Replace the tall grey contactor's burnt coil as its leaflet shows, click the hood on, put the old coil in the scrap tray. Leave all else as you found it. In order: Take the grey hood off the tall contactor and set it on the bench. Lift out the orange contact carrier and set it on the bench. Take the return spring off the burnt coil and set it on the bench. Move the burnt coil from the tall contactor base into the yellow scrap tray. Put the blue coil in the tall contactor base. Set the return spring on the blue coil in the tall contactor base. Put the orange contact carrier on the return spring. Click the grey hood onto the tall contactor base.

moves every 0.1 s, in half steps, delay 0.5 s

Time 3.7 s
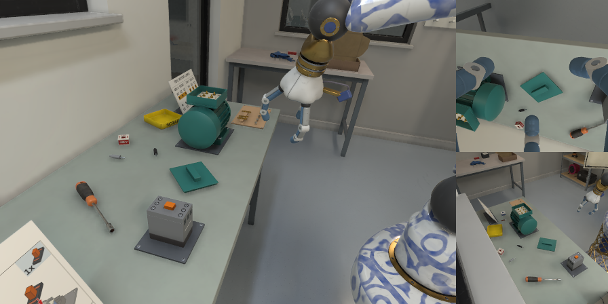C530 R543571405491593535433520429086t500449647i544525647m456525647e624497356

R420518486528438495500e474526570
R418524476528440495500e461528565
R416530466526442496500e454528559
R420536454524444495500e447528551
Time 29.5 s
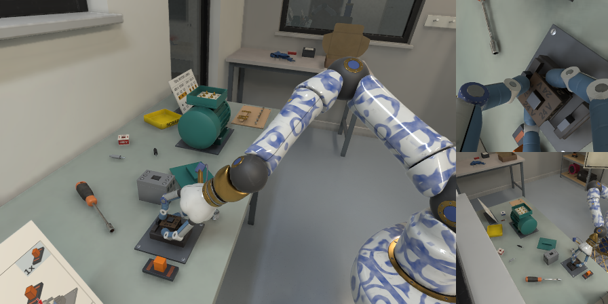C530 R476624371431570518568571481028t500489645i522512646m475514646e574542408

R493434516489530489500
R490444530492530490500
R487452544492530490500
R484462553495532491500
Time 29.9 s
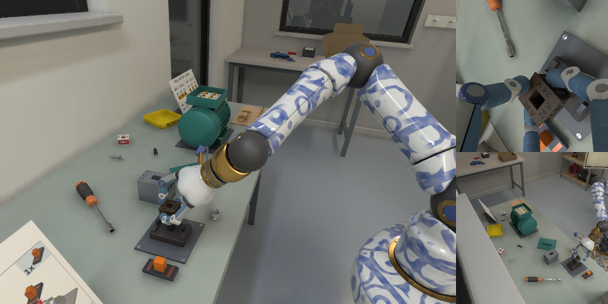C530 R476611371435573521569568475028t500489645i522512646m475514646e577533403

R484470558495532493500m517493493
R485476560495532493500
R484478562497532493500
R483476560500532494500
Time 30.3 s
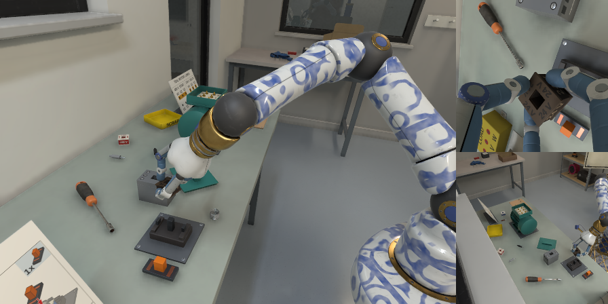C530 R475597375447579529566561455028t500489645i522512646m475514646e576529399

R483476560500532496500
R484478562503534497500
R483480560503532497500
R484480551504528499500
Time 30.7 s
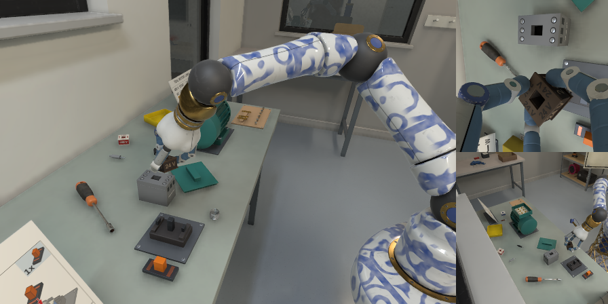C530 R471590388460584536556554438028t500489645i522512646m475514646e572530396

R489484543504524499500
R494490524
R498496507503504501500
Rt500509495i482493492
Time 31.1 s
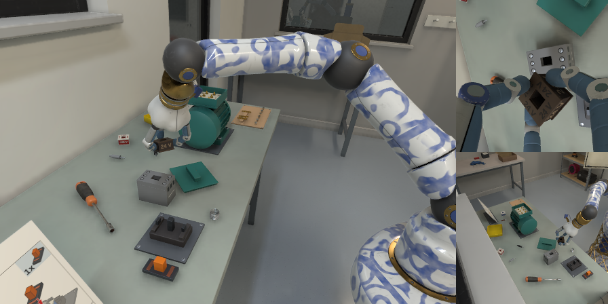C530 R468585402473586544542552425028t500489645i522512646m476514646e564533392

hold
hold
B500497500
B499493500
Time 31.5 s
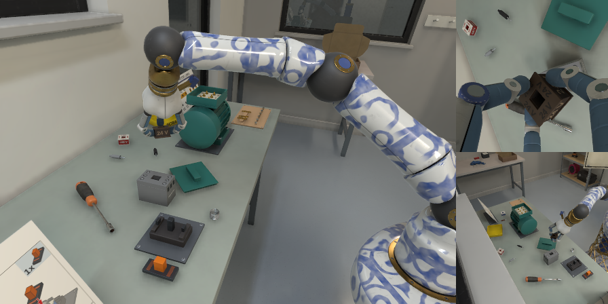C530 R465582411482585549530552420028t500489645i522512646m476515646e557538387

B498488500
B498482500
R500500500 B498477500
B497473501
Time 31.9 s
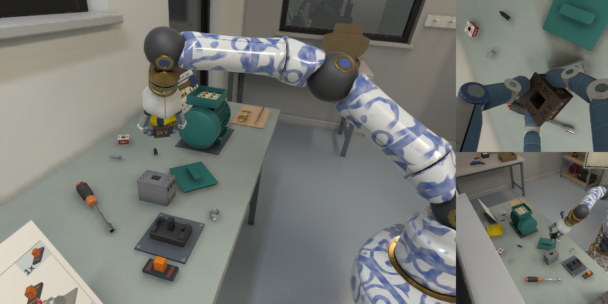C530 R465582411482585550529553420027t500489645i522512646m475515646e557537387

B497469501
B496465500
B496461500
B495457501
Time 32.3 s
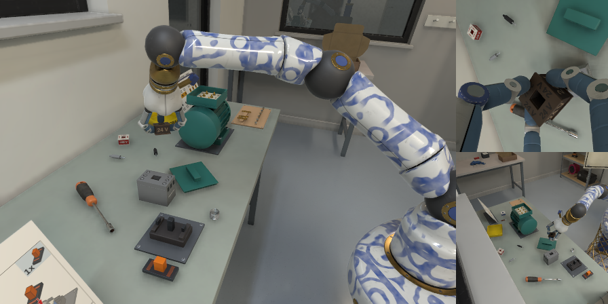C530 R464582416482585550529553420027t500489645i522512646m475515646e556537392

B495454501
B495452500
B495450500
B495449501
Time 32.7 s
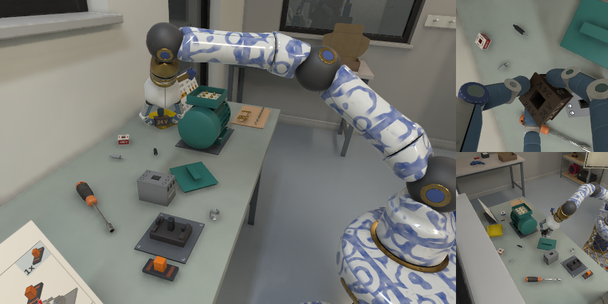C530 R461582431482585550529553420027t500489645i522512646m475515646e553537409

B494448501
B494447501
B494446501
B495447500
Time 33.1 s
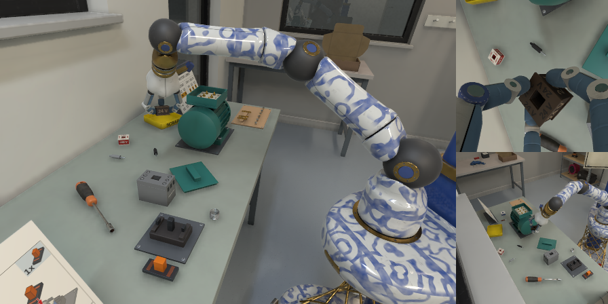C530 R458582448482585550529553421027t500489645i522512646m475515646e550537425

Rt500508496i481493492m517493493 B495448500
B495450501
B494452501
B495454500
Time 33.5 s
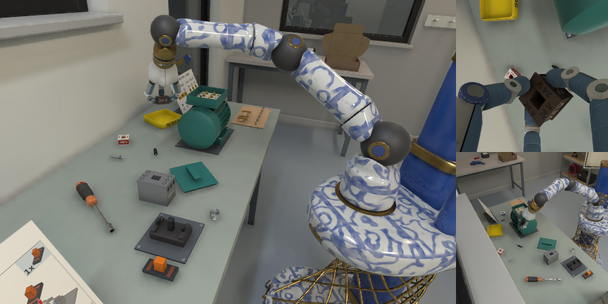C530 R453582473482585550529553421027t500489645i522512646m475515646e545537453

B495456500
B496460501
B496464501
B496468500
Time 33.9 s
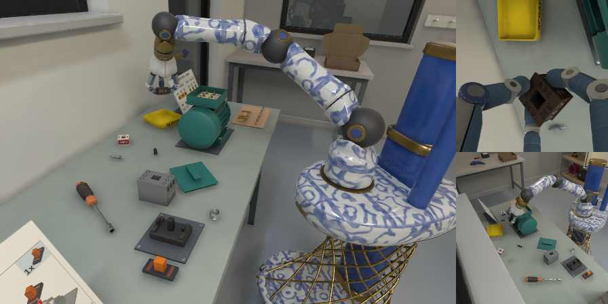C530 R449582493482585550530553421027t500489645i522513646m475515646e542537470

Rm518493493 B497472500
B498476500
B498481500
B498486500
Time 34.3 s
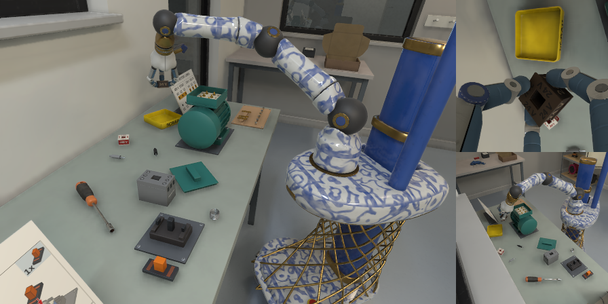C530 R446582512482585550530553421028t500489645i522513646m475515646e538537489

Rt501507497 B499491501
hold
hold
hold
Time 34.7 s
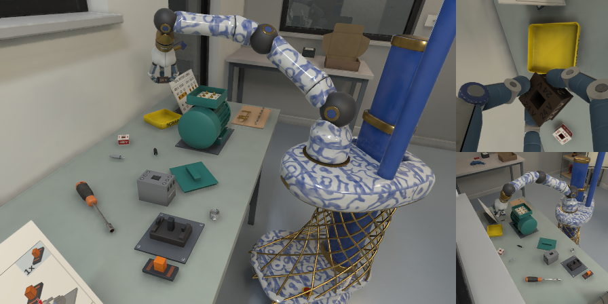C530 R443582524482585550530553421028t500489645i522513646m475515646e536537501

Ri481493491
hold
hold
R500516506
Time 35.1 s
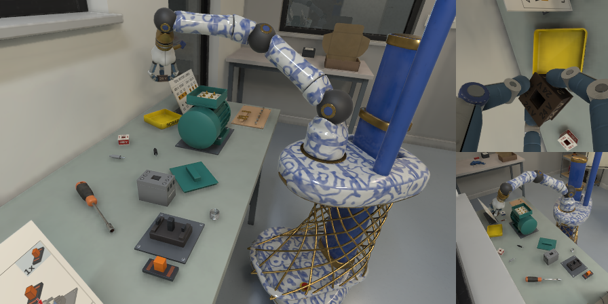C530 R442582528481585550530553421028t500489646i522513646m475515646e535537505

R497536514
R495558521
R493576526
R493586533
R494590534
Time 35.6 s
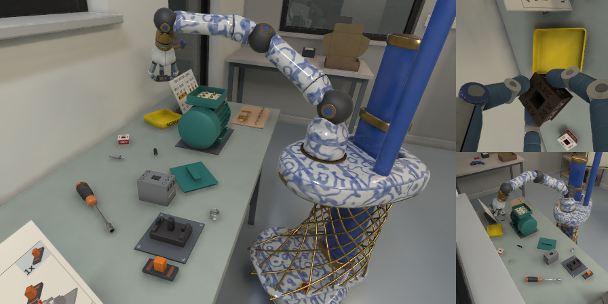C530 R442582528481585550530553421028t500489646i522513646m475515646e535537505

R495588532
R494582530
R496564523
R497542516
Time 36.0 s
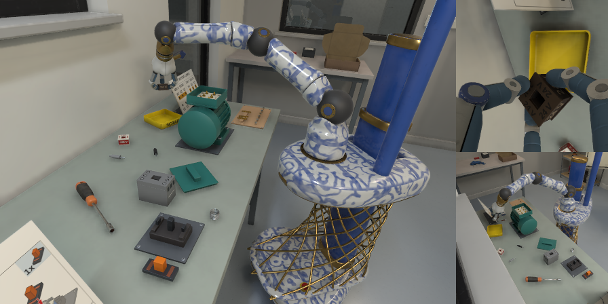C530 R441594532482585550530553421028t500489646i522513646m475515646e534542509

R499520509i481494492
hold
Rt501507497
Rt501507497
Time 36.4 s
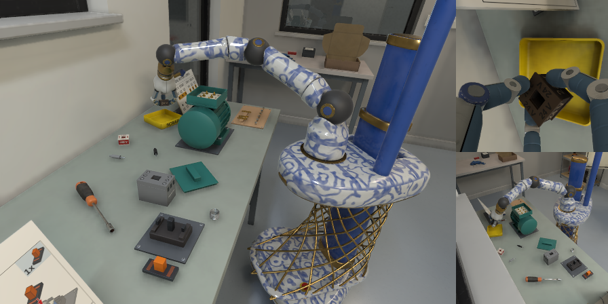C530 R440613540482585550530553421028t500489646i522513646m475515646e533551513

Rt501507497
Rt501507496m518493492
R498506501500502500500t501507496
R496518506t501507496
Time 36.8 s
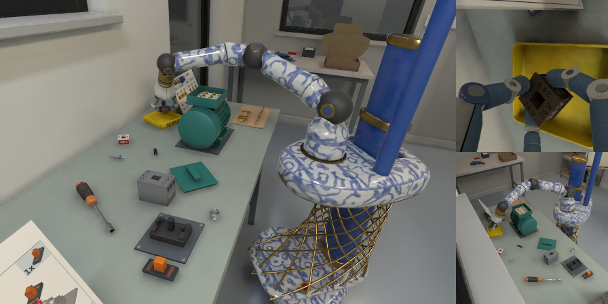C530 R440620542481585550530553421028t500489646i522513646m475515646e532555515

R495528508t501507497
R495534504t501507497
R498534501t501507497
R500524500501500502500t501507497
R502516499t501507497
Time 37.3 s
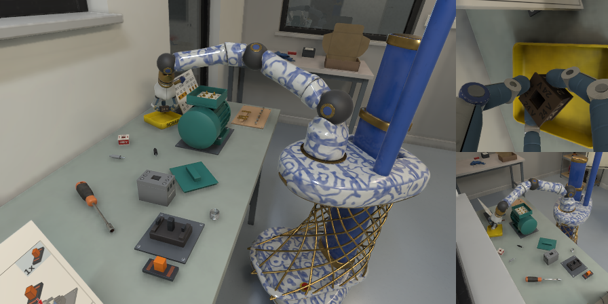C530 R439620542482585550529553420028t500489645i522513646m475515646e532555514

R499512498t501507497
R500508500t501507497
hold
R500504500
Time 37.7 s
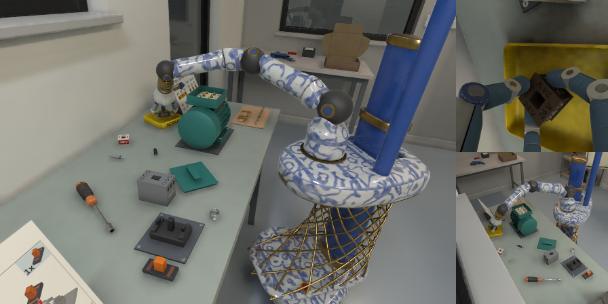C530 R438628543482585550529553420028t500489646i522513646m475514646e530559515

hold
hold
Rt500504498i490497496m510497497
Rt500501500i499500500m501500500
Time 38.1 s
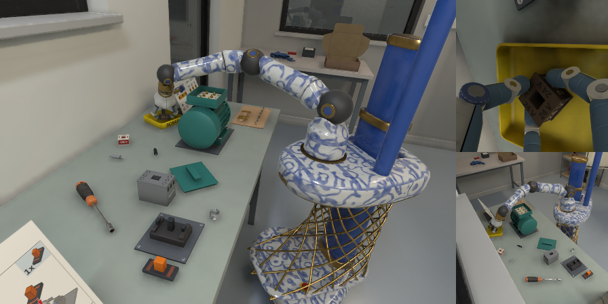C530 R439630543481585550529553420028t500488646i522513646m475514646e530560515

Rt500499500i501500500m499500500
Rt500498500i501501500m499501500
Rt500498500i501501500m499501500
Rt500497500i502502500m498502500
Rt500485500i508505500m492505500
R500496500t500489500i502502500m497502500
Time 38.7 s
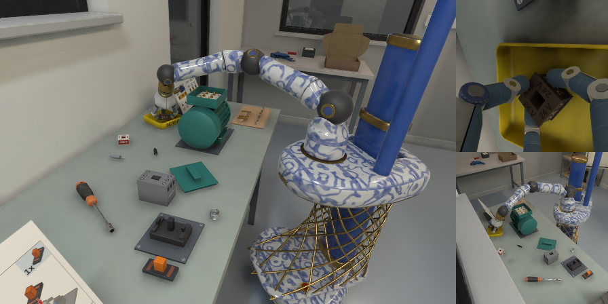C530 R439630543481585550529553421029t500488646i523513646m475515646e530560515

R500480500t500487500i505503500m494504500
R500462500t500489500i506504500m493504500
R501446497i505503500m494503500
R504434494i502501500m498501500
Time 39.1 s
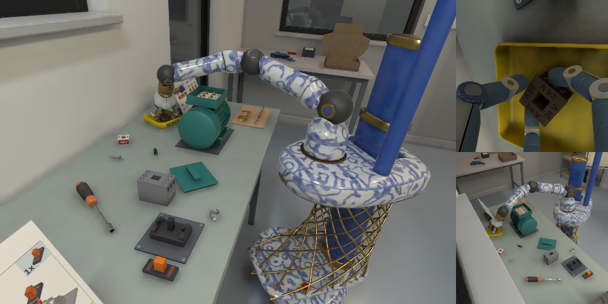C530 R438630543481585550529553420034t500485646i525514646m473516646e530560515

R506416487i499499500m501499500
R510400481i498499500m503498500
R518400485498488501500i498499500m504498500
R527410492499476503500m504498500
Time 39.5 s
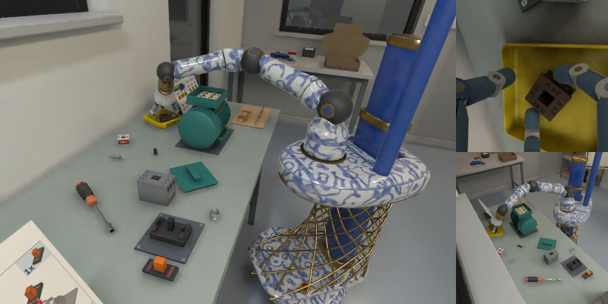C530 R438626543481585550529553420054t500470646i530517647m466520646e531558515

R544426505500472504500m504498500
R563440515502470506500
R575458529502468506500
R581472540502466506500
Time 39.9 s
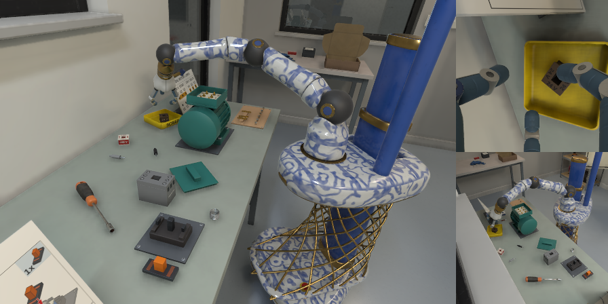C530 R440608540481585550529553420060t500465646i532518647m464521646e533549513

R580484547504468505500
R578490554507468506500
R576496559507468508500
R575500563507470508500
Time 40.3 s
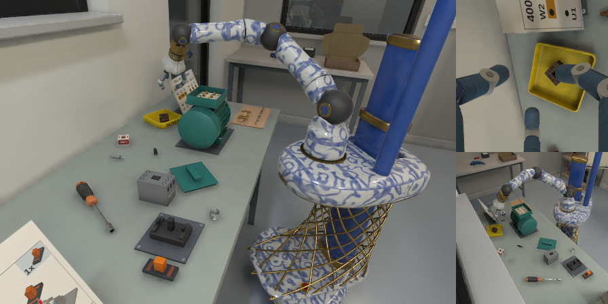C530 R449592541469584545542555428056t500465646i531518647m469518646e550536520

R573508562507470508500
R570518561509470507500
R565536554512472508500
R557556543512474510500e583562526
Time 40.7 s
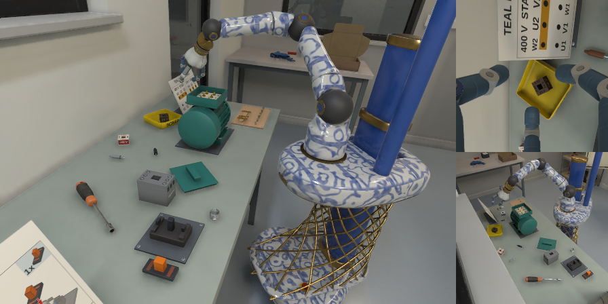C530 R466587550455580539556559442055t500465646i531518647m469518646e575529529

R544578531507484506500e559562525
R536596521503494501500
R524606512
R515604507e499534515
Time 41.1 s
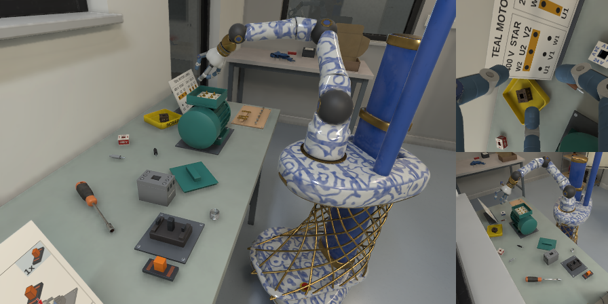C530 R483590565440574531564567463055t500465646i531518647m469518646e604537537

R507584502e488516509
R502556499e489512506
R503528501e498512505
Re499504503
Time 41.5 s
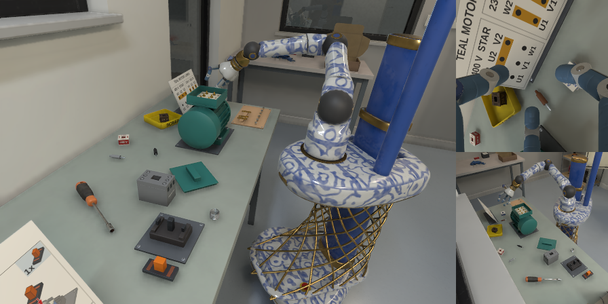C530 R491605570434570527565571473055t500465646i531518647m469518646e612546541

R500500500
hold
R497500499
R490506497501498502500
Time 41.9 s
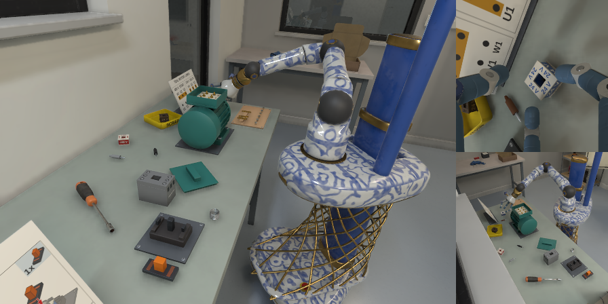C530 R493623571434570527565571473055t500465646i531518647m469518646e611551543

R481512496
R475520503500498500500e472506506
R475526507e461496504
R478524508e470502505
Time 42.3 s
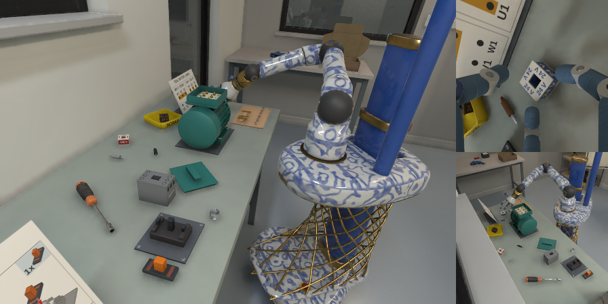C530 R493624571434570527565571472055t500465646i531518647m469518646e611552543

R483518506t500502500i498499500m502499500e481510505
R491510504t500504500i496498500m504498500
R496504501i496498500
Rt500504500i496498500m503498500
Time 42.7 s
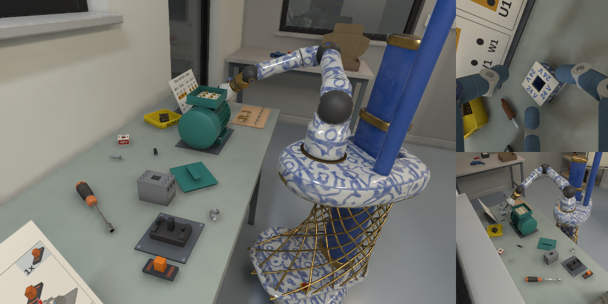C530 R490627571434570526565572473055t500465646i531518647m469518646e607554544

Rt500504500i496498500m503498500
Rt500504500i496498500m503498500
Rt500504500i500499500m503498500
Rt500504501i501500500m503498501
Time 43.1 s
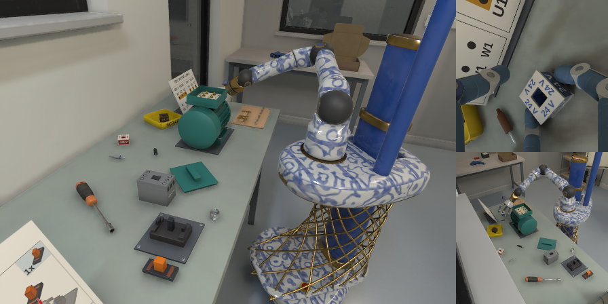C530 R486631572434570526565571474050t500467646i529517647m472517646e602555545

Rt500504501m499500501
Rt500504500m499501500
Rt500506500
Rt500506500
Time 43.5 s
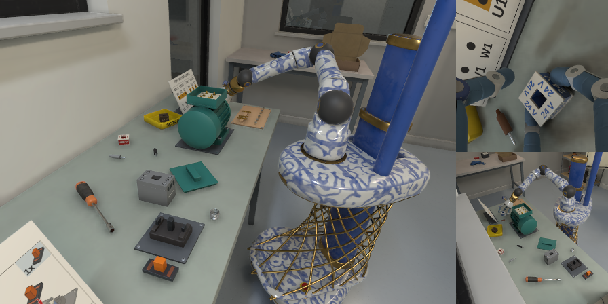C530 R486631572434570526565572474043t500472646i526515647m474515646e602555545

Rt500505500
Rt500506500
Rt500506500
Rt500505500
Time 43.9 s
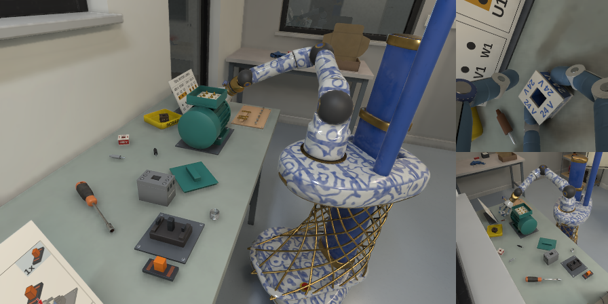C530 R486631572434570526565572474039t500477647i527515647m475515647e602555545

Rt500506500
Rt500504497i493497498m506496498
Rt500508495i487493495m512493495
Rt500511493i483490493m517490493
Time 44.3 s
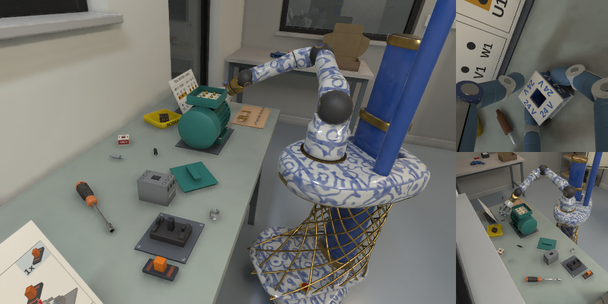C530 R486631572434570526565572474036t500483647i527515647m474515647e602555545

hold
Rm515492494
Ri485492494
hold
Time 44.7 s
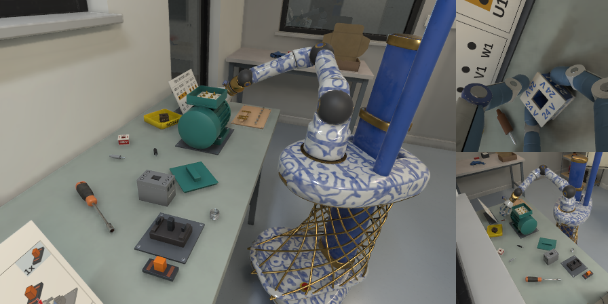C530 R486631572433570526565572474031t500489647i526515647m475515646e602555545

hold
R506480498
R513456495
R525428488502498499500
R537410484
R538400481500498500500e546434459
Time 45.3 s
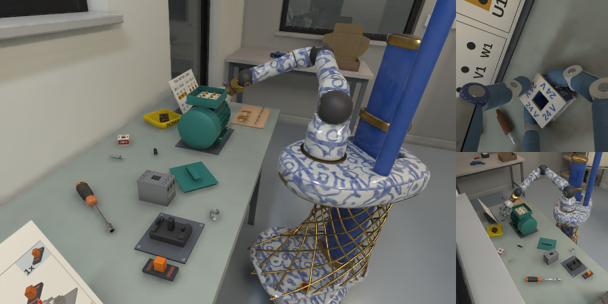C530 R486631572434570526565572474027t500490645i524513646m477513646e602555545

R533396479
R524394478498498501500
R518394474
R514394474500498500500
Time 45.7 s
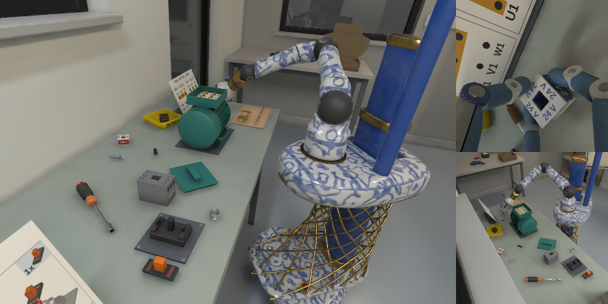C530 R489623571434570527565572474027t500490645i524513646m477513646e605547542

R510394469500496500500t500509496
R505400456
R499410441
R492432422498498501500
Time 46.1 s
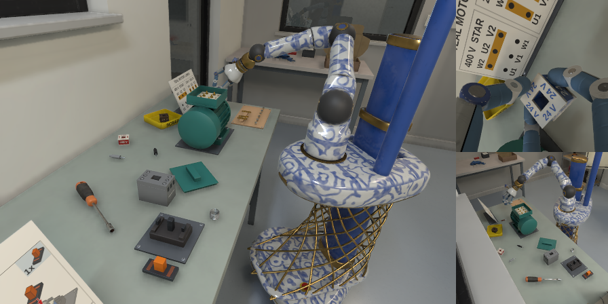C530 R496601567433570526565572475027t500490645i524513646m477513646e615534533

R486454405
R482474396500498500500
R478488391500496500500
R478496391t500508495i485491493e481464460
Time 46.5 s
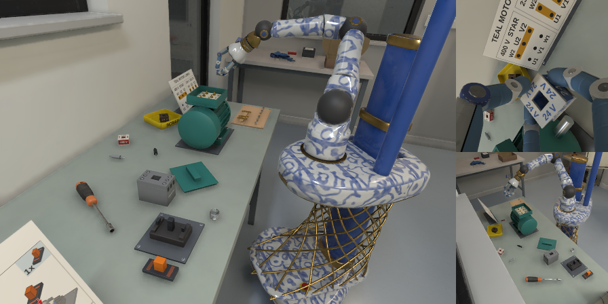C530 R499578560433570525566572476027t500490645i524513646m477513646e620528526

R478498391e478464459
R478498391498498501500
R478500391498496501500
R478500391
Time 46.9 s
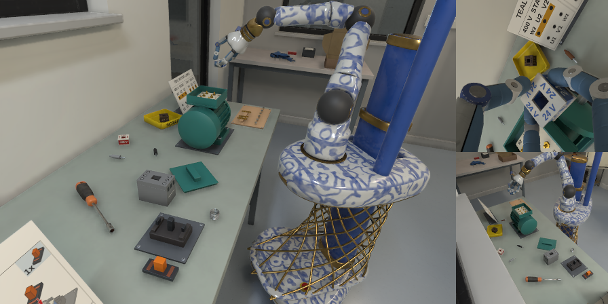C530 R496568541433570525566572476027t500490645i524513646m477513646e620518517

R478500391
R479502393500496500500
R481502392
R482506391
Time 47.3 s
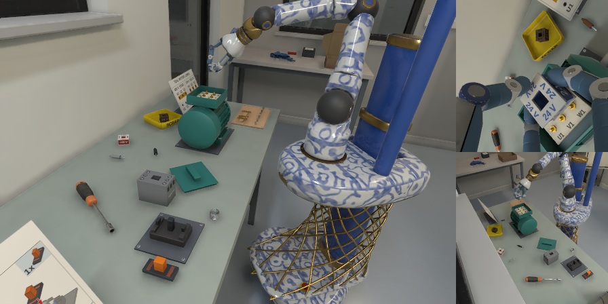C530 R492567517433570524566572477027t500490645i524513646m477513646e615510507

R484512390497498499500
R487520392497496499500
R490526395
R491532397
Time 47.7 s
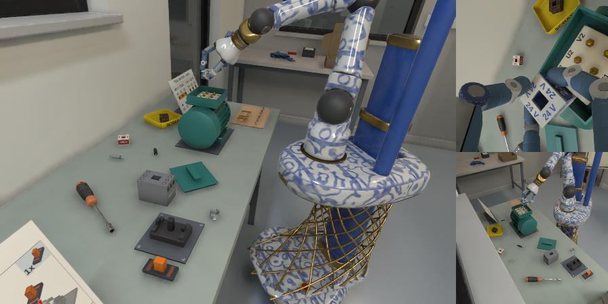C530 R487568491432570523566572478027t500489645i524512646m477513646e605501492

R493538398498496501500
R495540397t500508496m514491493
R498540398
R498542398499498498500
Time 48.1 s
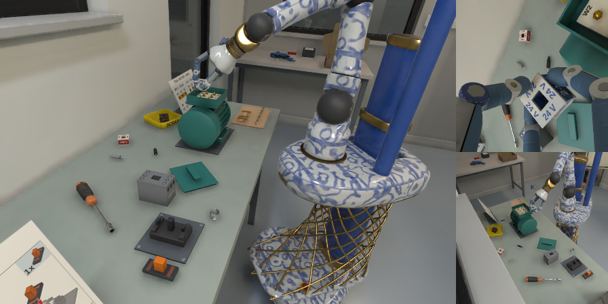C530 R484570470432570522567571479027t500489645i524512646m477513646e599498482

R496542399499496498500
R496542399
R498542398498498501500e478522414
R499540400498498501500
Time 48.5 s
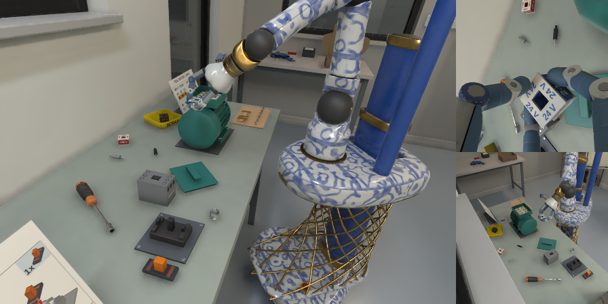C530 R483579445431570521566572479027t500489645i524512646m477512645e588497462

R497540401
R495544401500496500500
R494544400
R493544402
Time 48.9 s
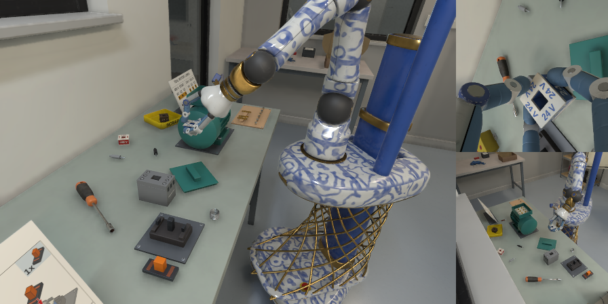C530 R482588425432570521567571480027t500489645i524512646m477512645e582499449

R490548405497498499500
R486550407
R486548413498496501500
R489538431
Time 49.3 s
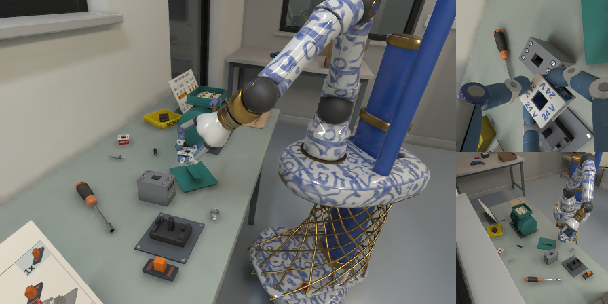C530 R481597404431570520567572481027t500489645i524512646m477512645e578506430

R491524454
R496510478
R498502494t500508497i485491493
hold
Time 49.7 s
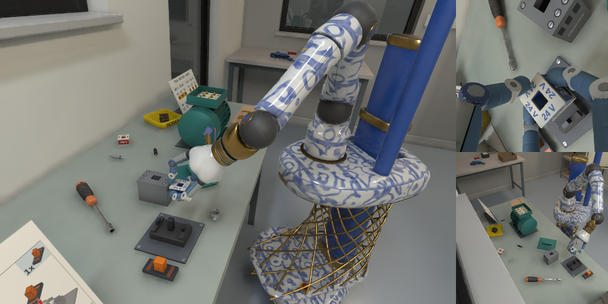C530 R479608382431570520568571481027t500489645i524512646m477512645e572517414

hold
hold
hold
R501496502
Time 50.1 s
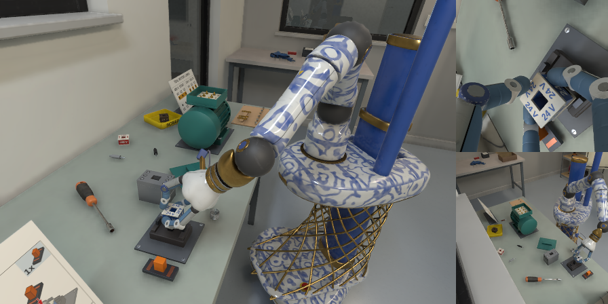C530 R477614371431570518567572482027t500489645i524512646m477512645e569525407

hold
hold
hold
R498500501
